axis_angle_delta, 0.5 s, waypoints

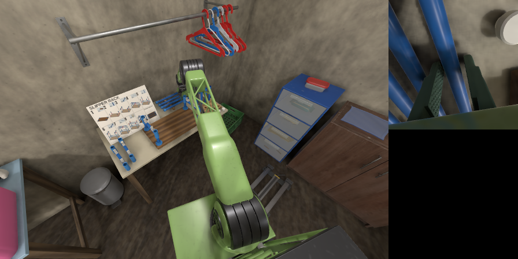R 1115 -102 3, 0 0 -100, -93 -36 0, 32. Base. Camera 14 169 890, 62 -22 -75, -33 -95 0

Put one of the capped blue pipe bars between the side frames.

position: 0.0 0.0 0.0; gripper: 0.0
base: 0.0 0.0 0.0
